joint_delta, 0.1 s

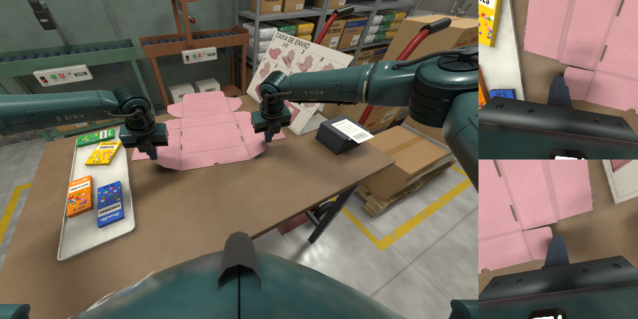R joints 100 15 -117 70 -86 66 -138, 602 -101 49, 24 -7 -97, 21 -97 12, 0. L joints 96 47 -107 97 -101 78 -116, 518 270 49, 18 16 -97, 22 -97 -12, 0. Torso joints 321. Base. Head 0 46. Camera 110 0 450, 70 0 -72, 0 -100 0

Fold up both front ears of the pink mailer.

R532544472611493480573500 L502516499561492500525501 B500500500
